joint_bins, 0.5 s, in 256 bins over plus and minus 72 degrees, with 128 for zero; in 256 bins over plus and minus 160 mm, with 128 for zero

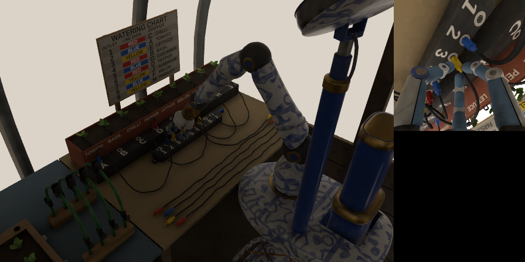R joints -13 27 -4 117 1 4 2, 590 76 80, 53 5 -85, 84 9 53, 15, tips 0 -18 146, 12 7 146, -12 7 146. Torso joints 489. Base. Camera -322 887 1037, 55 -57 -62, -73 -68 -1

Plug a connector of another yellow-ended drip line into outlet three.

128 128 128 128 128 128 128 0 128 128 128 123 126 125 133 125 125 128 128 128 128
